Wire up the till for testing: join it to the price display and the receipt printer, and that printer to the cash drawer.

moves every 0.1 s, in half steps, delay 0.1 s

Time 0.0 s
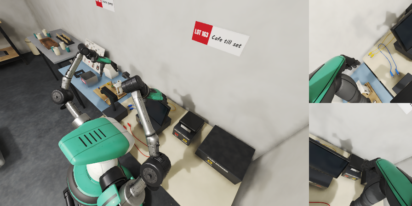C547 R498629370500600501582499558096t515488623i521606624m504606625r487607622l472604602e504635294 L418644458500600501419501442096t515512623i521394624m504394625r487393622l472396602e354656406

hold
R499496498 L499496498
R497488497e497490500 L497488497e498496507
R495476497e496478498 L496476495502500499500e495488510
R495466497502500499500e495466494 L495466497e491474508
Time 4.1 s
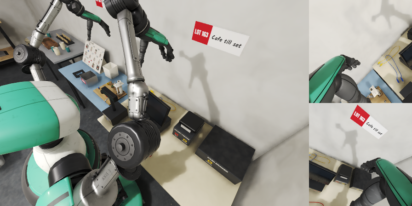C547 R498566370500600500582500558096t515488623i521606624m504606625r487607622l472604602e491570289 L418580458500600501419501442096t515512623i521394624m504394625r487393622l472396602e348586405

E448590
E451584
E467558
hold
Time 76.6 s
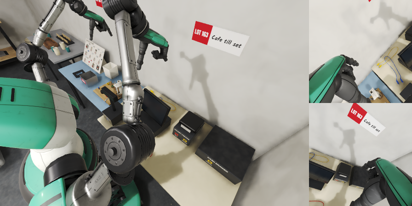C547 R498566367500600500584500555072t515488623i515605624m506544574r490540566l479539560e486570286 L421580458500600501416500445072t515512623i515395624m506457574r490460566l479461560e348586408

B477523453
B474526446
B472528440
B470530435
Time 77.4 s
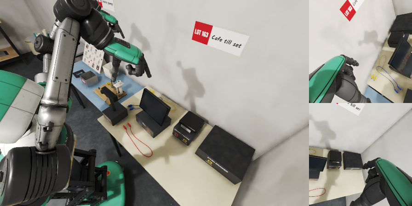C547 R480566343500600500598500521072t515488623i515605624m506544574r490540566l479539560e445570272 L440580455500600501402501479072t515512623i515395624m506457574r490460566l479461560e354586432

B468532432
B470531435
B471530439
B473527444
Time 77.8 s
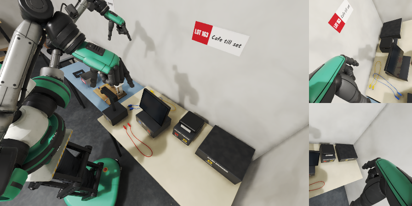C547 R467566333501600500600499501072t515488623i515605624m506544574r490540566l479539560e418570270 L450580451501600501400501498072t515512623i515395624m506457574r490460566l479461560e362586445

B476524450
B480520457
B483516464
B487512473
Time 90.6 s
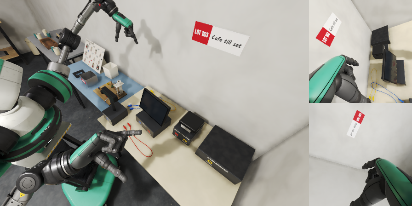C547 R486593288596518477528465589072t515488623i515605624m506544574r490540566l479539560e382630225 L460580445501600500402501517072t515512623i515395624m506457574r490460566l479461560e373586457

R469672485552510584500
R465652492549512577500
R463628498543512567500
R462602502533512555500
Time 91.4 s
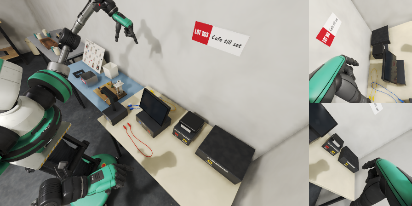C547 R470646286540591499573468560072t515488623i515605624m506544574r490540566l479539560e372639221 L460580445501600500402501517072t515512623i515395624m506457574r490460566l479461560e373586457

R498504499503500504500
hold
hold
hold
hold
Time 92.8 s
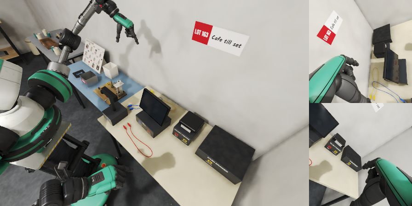C547 R469647286538593501574469559072t515488623i515605624m506544574r490540566l479539560e372639221 L461583448501600502401501514072t515512623i515395624m506457574r490460566l479461560e373587458

L523556565508484498500e488522514
L526568574509482496500e489528517
L527580579511480497500e490534517
L530592578514482499500e493538517
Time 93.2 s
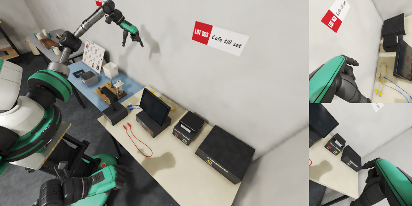C547 R469647286538593501574469559072t515488623i515605624m506544574r490540566l479539560e372639221 L467595463503600507400503502072t515512623i515395624m506457574r490460566l479461560e371592461

L530600574517486498500e495540518
L529608567517490498500e493544517
L529612555517494498500e498544515
L530612542519498499500e502544513
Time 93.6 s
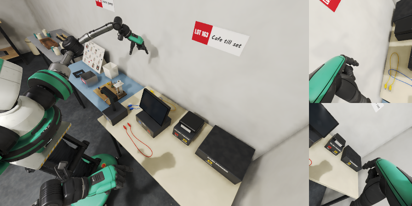C547 R469647286538593501574469559072t515488623i515605624m506544574r490540566l479539560e372639221 L473618479503598519400504492072t515512623i515395624m506457574r490460566l479461560e370601464

L531608526519504499500e506542510
L530604512518508501500e505538507
L528596499516510500500e510534506
L527584492514510499500e507530504
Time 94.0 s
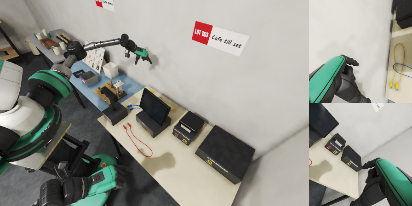C547 R469647286538593501574469559072t515488623i515605624m506544574r490540566l479539560e372639221 L479641485503595531400505496072t515512623i515395624m506457574r490460566l479461560e371610467

L524574486514512499500e508524502
L519560483512512500500e511520501
L513546484507510499500e506518501
L510528487505508498500
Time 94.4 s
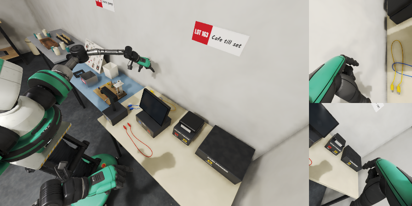C547 R469647286538593501574469559072t515488623i515605624m506544574r490540566l479539560e372639221 L484655482507592539400505505072t515512623i515395624m506457574r490460566l479461560e373615467

L505516491
hold
hold
hold
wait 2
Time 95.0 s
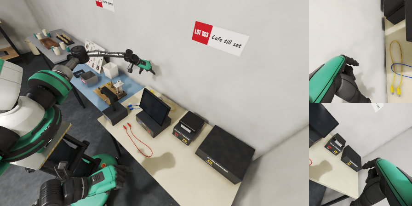C547 R469647286538593501574469559072t515488623i515605624m506544574r490540566l479539560e372639221 L485658481508591541400505508072t515512623i515395624m506457574r490460566l479461560e374617467

hold
L500500500
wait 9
Rt500504501i500491502 L496508507499494497500t500496501i500509502
Rt500509502i500485502 L492520518498484495500t500491502i500515502
Rt500511501i500484501 L486536533494470490500t500489501i500516501
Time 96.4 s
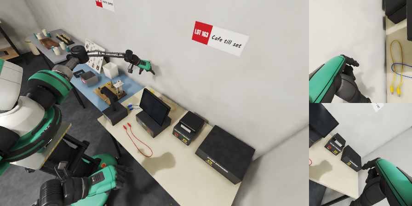C547 R469647286538593501574469559067t515490624i515600625m506544574r490540566l479539560e372639221 L485660482508591541400507504067t515510624i515399625m506457574r490460566l479461560e373616467

Rt500513500i500488500 L480550544492458486500t500487500i500512500
Rt500510500i500489500 L473564556491446483500t500490500i500511500
Rt500511500i500488500 L471572564488438480500t500489500i500512500
Rt500512500i500488500 L473578565488436477500t500488500i500512500
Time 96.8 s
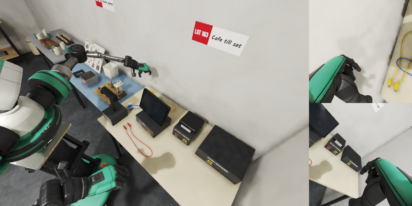C547 R469647286538593501574469559046t515503624i515585626m506544574r490540566l479539560e372639221 L481670490505593538404515477046t515497624i515415625m506457574r490460566l479461560e371615468

Rt500511500i500488500 L476580560485438478500t500489500i500512500
Rt500510500i500495500 L485590544479446477500t500490500i500510500
Rt500509500i500495500 L494598527474454472500t500491500i500506500
Rt500509500i500497500 L508610507467466468500t500490500i500504500
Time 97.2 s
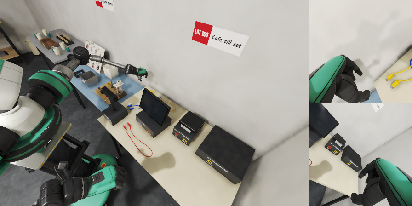C547 R469647286538593501574469559026t515516625i515571626m506544574r490540566l479539560e372639221 L476687502506596528427523436026t515484625i515429626m506457574r490460566l479461560e374619467

Rt501511498i502484497m500500499r500500499l500500499 L516616493463474468500t500496499i500507498
Rt500501500i500498500m500500501r500501500l500499500 L518608485466482470500t502478494i504525492m500500498r500500498l500500498
Rt500505499i500495499m500500501 L516592484472488476500t500497500i499500500m500499500r500500501l500501500
Rt499499501i498507501m500500501r500500501l500500501 L510564490482492483500t501488497i501508497m500500499r500500499l500500499
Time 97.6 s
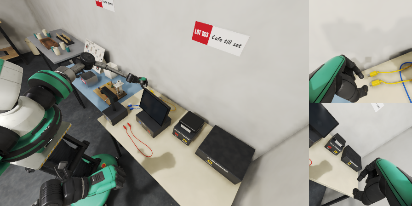C547 R469647286538593501574469559012t516526624i516563625m506544574r490540565l479539559e372639221 L480714501526596505448518417001t516468622i518446622m506457573r490460565l479461559e381628466

Ri499504500 L506540494490496490500t499508503i497486504m500500501r500500501l500500501
L502516497m500500501
Rt500499500 L500504500t499507502
hold
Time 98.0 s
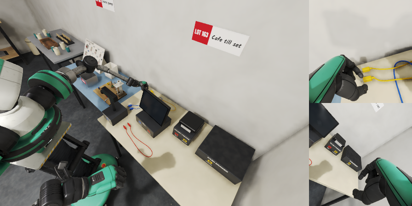C547 R469647286538593501574469559015t515526625i515567625m506544575r490540566l478539560e372639221 L481721499533595499451516414011t515472624i515435625m506456574r490460566l478461560e384633465

hold
L506502506501496503500
L513506514503492506500
L520516522504488509500
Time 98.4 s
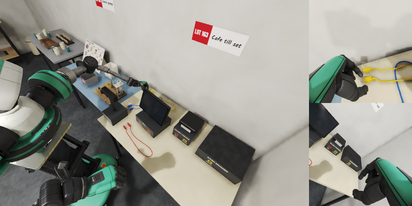C547 R469647286538593501574469559015t515525624i515568625m506544575r490540566l478539560e372639221 L482722500531595500452515414013t515473624i515434626m506456574r490460566l478461560e385634464

L521522528506484510500
L518530521504486509500e542534473
L511534513503492506500
L505530507503496502500
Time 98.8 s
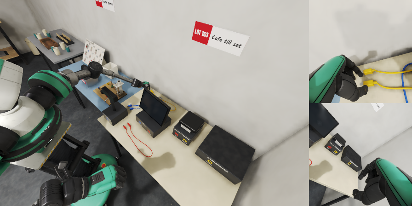C547 R469647286538593501574469559015t515525624i515568625m506544575r490540566l478539560e372639221 L486727505525597505460515410013t515473624i515434626m506456574r490460566l478461560e392641460

L499528502t500496500i500504500
L499520502t500494499i500506499l501500499
L500512500t500497500i500503500l501500500
L500506500t500495499i501506499m500500499
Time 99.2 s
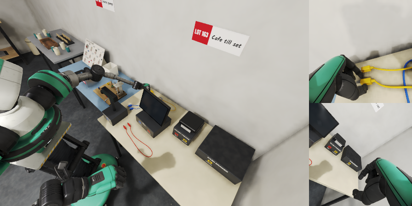C547 R469647286538593501574469559015t515525624i515568625m506544575r490540566l478539560e372639221 L486733506524597506461516409007t515469624i515438625m506456574r490460566l479461559e396646457

Lt500501500i500499500m500501500
Lt500501501m500500501
Lt499500500i500502499m500500501
Lt500492498i501511497m500500498r500500498l500500498
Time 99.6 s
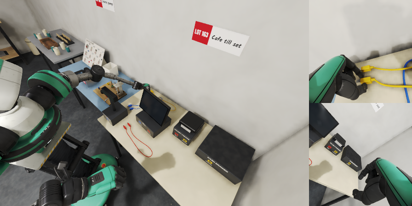C547 R469647286538593501574469559015t515525624i515568625m506544575r490540566l478539560e372639221 L486733506524597506461516409005t515467624i516438625m506457575r490460566l479461560e396646456

Lt501485495i503518494m500500497r500500497
Lt502482494i503518494m500500497l501500497
Li503516494m500500497r500500497
Lt502482494m500500497r500500497l501500497
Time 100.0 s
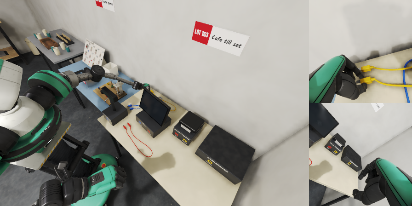C547 R469647286538593501574469559015t515525624i515568625m506544575r490540566l478539560e372639221 L486733506524597506461516409001t516466624i516443625m506456572r490460563l479461557e396646456

Lm500500497
Lm500500497r500500497l500500498
Lm500500497l500500498
Lt502480492i503519492m500500497r500499497l500500498
L500498500t502478491i503521491m500500497l500499498
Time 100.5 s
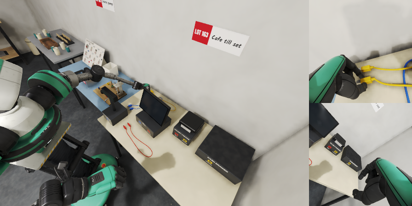C547 R469647286538593501574469559015t515525624i515568625m506544575r490540566l478539560e372639221 L486733506524597506461516409001t516466624i517443625m506456568r490460560l479461554e396646456

L500492500t502477491i503522490m500500497
L499482502t502481493i501520492r500499498l500499499
L496472500503500499500t502488496i500512495m500499498l500499499
L493460501506498501500t502491497i499509497r499499499
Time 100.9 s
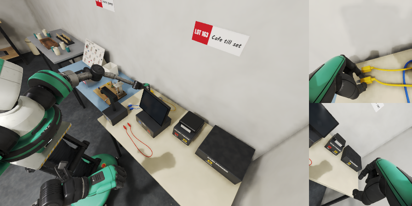C547 R469647286538593501575469559015t515525624i515568625m506544575r490540566l478539560e372639221 L486731506524597506461516409001t515465624i519443625m506456564r490459557l479460552e395645457

L489450503509496500500t505491497i493509496m500499499r499498499l500499499
L486436504513496501500i498509496
L484426505518494501500t504489497i500510496
L481414505521492503500t503486496i502512496
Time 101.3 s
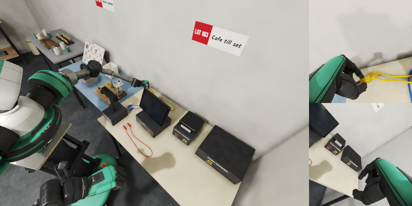C547 R469647286538593501574469559015t515525624i515568625m506544575r490540566l478539560e372639221 L484721507524596514463522410002t516466624i516443625m507455563r490457556l478458551e390639461

L479404504524492502500t502483495i502515495
L477394504529492502500t502481493i503517493
L477390504533492502500t502479492i504520491
L479386500535492503500t502477491i504523490
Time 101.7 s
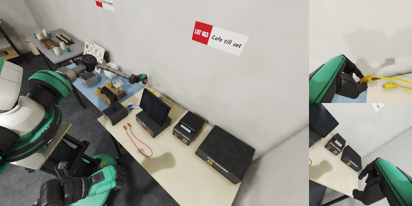C547 R469647286538593501574469559015t515525624i515568625m506544575r490540566l478539560e372639221 L480704508521593529467535412001t517465624i516442625m507455563r490457556l478458551e383630465

L483384497535492503500
L487382495536492506500t504477490i500523489
L489382491536494506500
L491382488536496506500
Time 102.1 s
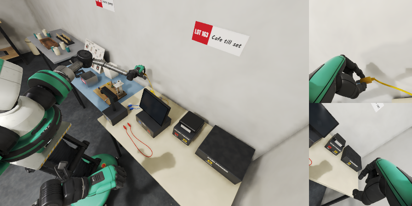C547 R469647286538593501574469559015t515525624i515568625m506544575r490540566l478539560e372639221 L475679509517583553471556422001t515465624i519443625m507455563r490457556l478458551e379624467

L493380484537496507500
L494378483537496507500
L497380480537498507500t505477491i503522490
L497380480537500504500
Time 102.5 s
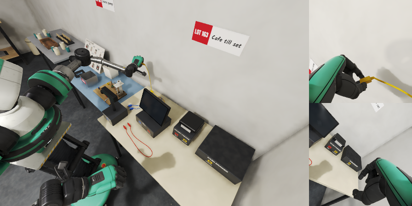C547 R469647286538593501574469559015t515525624i515568625m506544575r490540566l478539560e372639221 L473649506511564576470575441001t515465624i517443625m507455563r490457556l478458551e377621467

L496378479535500503500
L496378477533500502500
L497378476531502501500
L496380475530502500500
